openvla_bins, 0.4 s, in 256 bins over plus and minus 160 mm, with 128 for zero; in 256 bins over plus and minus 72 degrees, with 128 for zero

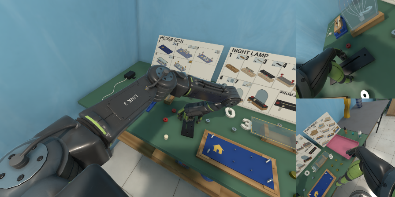R 472 199 75, -6 -1 100, 95 31 6, 96, tips 15 -12 123, 21 106 124, 4 106 125, -13 107 122, -28 104 102. L 209 106 654, -1 75 66, 94 23 -24, 67, tips 15 -6 125, 24 -87 125, 6 -87 125, -9 -40 66, -21 -39 59. Base. Head 39 41. Camera 1306, 0 -75 -66

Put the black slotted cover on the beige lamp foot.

128 128 128 128 128 128 255 128 128 128 128 128 128 128 128 128 128 128 128 128 128 128 128 128 128 128 128 128 152 128 125 128 128 133 129 128 131 128 128 128 128 128 128 128 128 128 128 128 128
